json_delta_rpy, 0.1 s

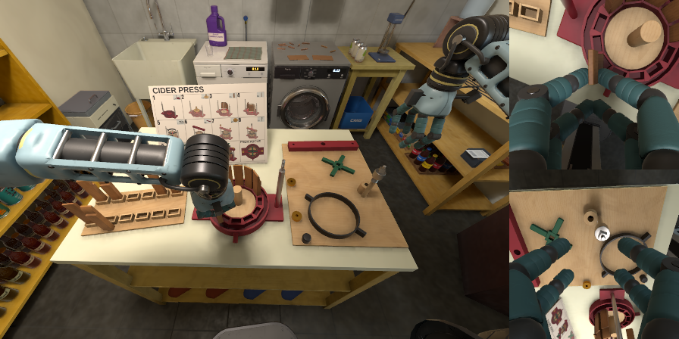R 499 -449 1104, -1 1 -100, -99 15 1, 45, tips 19 -30 131, 19 30 131, -19 30 131, -19 -30 131. L 403 58 1009, 29 9 -95, 27 -96 -1, 2, tips 19 8 130, 19 -10 131, -19 -6 130, -19 4 130. Base. Head -6 48. Camera 132 -10 1427, 67 -7 -74, -11 -99 0

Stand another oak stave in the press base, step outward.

{"left": {"position": {"x": 12.7, "y": -21.4, "z": 0.9}, "rotation": {"roll": 0.4, "pitch": -0.6, "yaw": -3.8}, "grip": 0.00}}
